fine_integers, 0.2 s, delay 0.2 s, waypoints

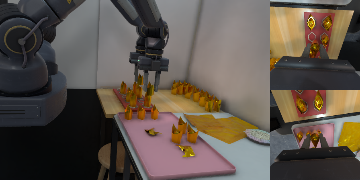R 497 -10 116, 0 0 -100, 100 -5 0, 31. L 506 171 116, 1 0 -100, -100 5 -1, 31. Base. Camera 201 -862 322, 26 94 -24, 97 -25 8
49655,-1037,11607,-22760,-21631,-14,3146,50646,17131,11610,-21635,22688,-74,3119,0,0,0

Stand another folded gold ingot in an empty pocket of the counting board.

50017,3245,11581,-23406,-20889,-12,3107,49095,22409,11594,-20821,23440,78,3054,-14,0,-3
